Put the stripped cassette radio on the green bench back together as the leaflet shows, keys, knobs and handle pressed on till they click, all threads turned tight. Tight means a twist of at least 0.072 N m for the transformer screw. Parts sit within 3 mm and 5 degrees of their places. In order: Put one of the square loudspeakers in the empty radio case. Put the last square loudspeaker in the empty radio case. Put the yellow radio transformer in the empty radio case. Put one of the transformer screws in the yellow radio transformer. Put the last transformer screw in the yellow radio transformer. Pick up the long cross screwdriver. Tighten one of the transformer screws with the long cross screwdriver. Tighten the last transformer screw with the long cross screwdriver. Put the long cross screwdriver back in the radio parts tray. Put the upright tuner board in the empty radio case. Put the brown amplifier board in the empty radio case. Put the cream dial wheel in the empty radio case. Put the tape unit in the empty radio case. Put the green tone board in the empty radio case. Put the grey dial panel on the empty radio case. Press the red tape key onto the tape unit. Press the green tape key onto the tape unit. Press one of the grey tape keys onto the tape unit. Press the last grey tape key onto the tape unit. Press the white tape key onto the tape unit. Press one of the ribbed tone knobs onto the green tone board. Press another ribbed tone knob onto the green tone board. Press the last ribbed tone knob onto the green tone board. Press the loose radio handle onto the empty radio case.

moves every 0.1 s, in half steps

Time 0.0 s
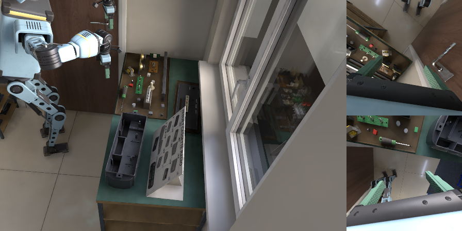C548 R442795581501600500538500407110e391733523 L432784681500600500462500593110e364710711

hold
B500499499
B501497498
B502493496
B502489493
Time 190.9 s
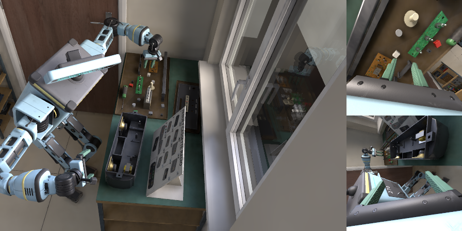C548 R445813440527552581517580443108e355796404 L501845660485599499411486456040e437793685

L523498601509436492500e478502504
L524498599509436492500e487500502
L523498601509436492500e494496500
L523498601508436491503
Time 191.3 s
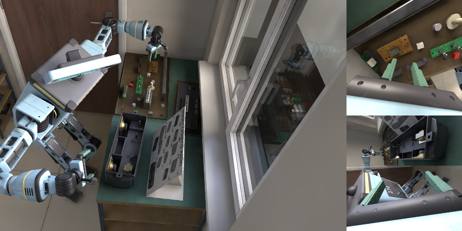C548 R445813440527552581517580443108e355797404 L506844682491600499442494419040e434792685

L523496601506436490500
L524496596505436491504
L522498587504442493500e521508497
L518500575504450493500e521510497
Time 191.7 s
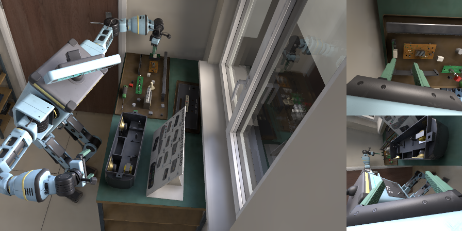C548 R445813440527552581517580443108e355797404 L511843702497600499483498401044e437793685

L515502556504464493500
L511508536503478497500
L505514518501488499500
L502520507
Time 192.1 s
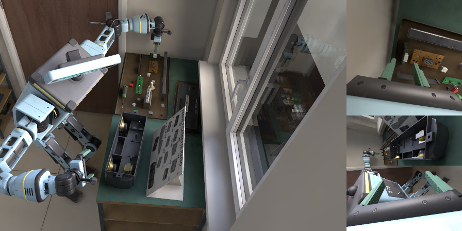C548 R445813440527552581517580443108e355797404 L512846709499600500499500400044e440794684

L500514503
hold
hold
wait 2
L500508497500500500495
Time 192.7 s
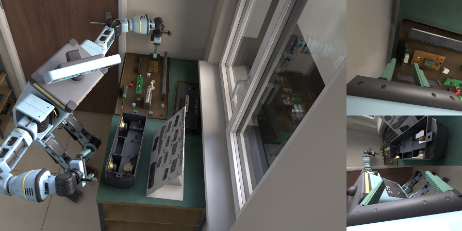C548 R445813440527552581517580443108e355797404 L512847709500600500499500400044e440794684

L500514494500500500484
L498524493
L497534495
L498538496
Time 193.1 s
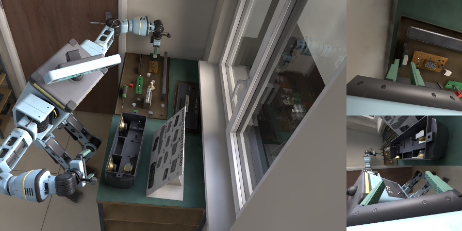C548 R445813440527552581517580443108e355797404 L512852708499600500499500400028e439794684

L500538497
L500534500501500499500
L500526500
L500514500
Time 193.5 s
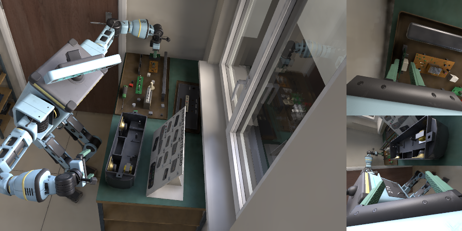C548 R445813440527552581517580443108e355797404 L512859707500600501499501400028e439794684

hold
hold
L500500500500500500480
hold
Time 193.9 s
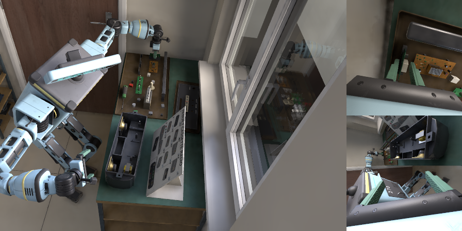C548 R445813440527552581517580443108e355797404 L512860707500600500499500400028e439794684

hold
hold
hold
hold
L500482500
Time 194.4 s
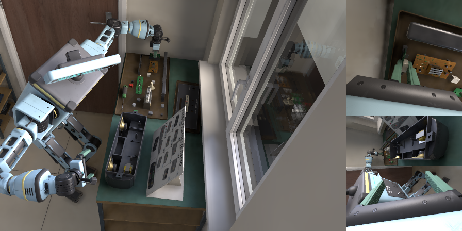C548 R445813440527552581517580443108e355797404 L512860707500600501499501400014e439794684

L499462499e493502502
L500448497e496502502
L500440494e499498501
L496442486
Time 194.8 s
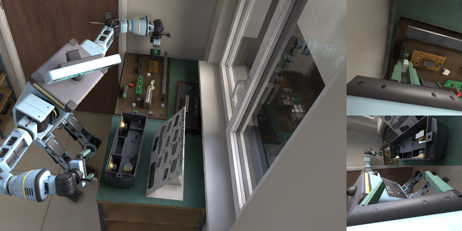C548 R445813440527552581517580443108e355796404 L512848707500600501499501400014e438794684

L493450472
L487462454
L484472437497502500500
L478480413e472498504
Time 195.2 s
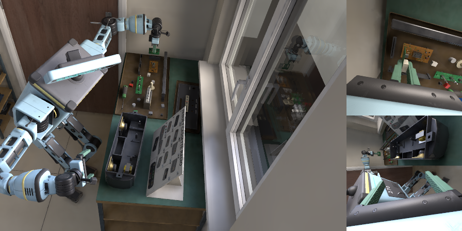C548 R445813440527552581517580443108e355796404 L509841698500600501498501400014e433792685

L474484394e468500503
L472486384e473502503
L470484380499502501500
L470484380
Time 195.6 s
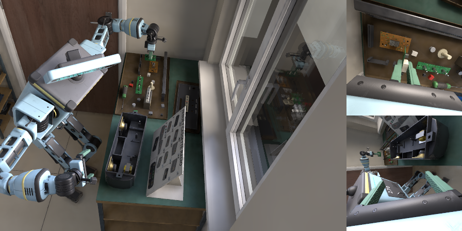C548 R445813440527552581517580443108e355796404 L502837670501600501497501400014e428792686

L469486379
L470486380497502500500e514506499
L472486378e532512497
L473486377
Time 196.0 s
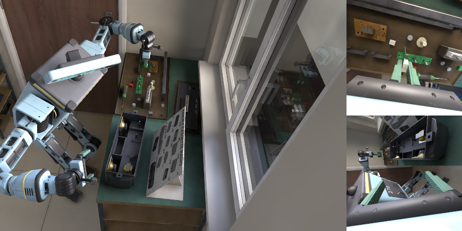C548 R445813440527552581517580442108e355797404 L496834644501600501496501400014e431792685

L476488377499502501500
L480490375
L484490373
L487492376497502503500
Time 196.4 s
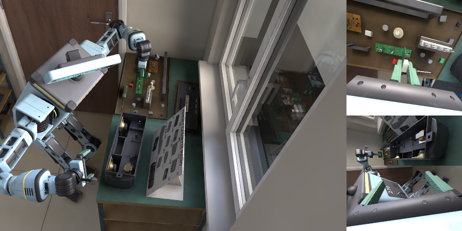C548 R445813440527552581517580442108e355796404 L492831618501600500495500400014e448794682

L489494375
L491496374e628514432
L494498374499502499500e623510417
L499498375e616504400
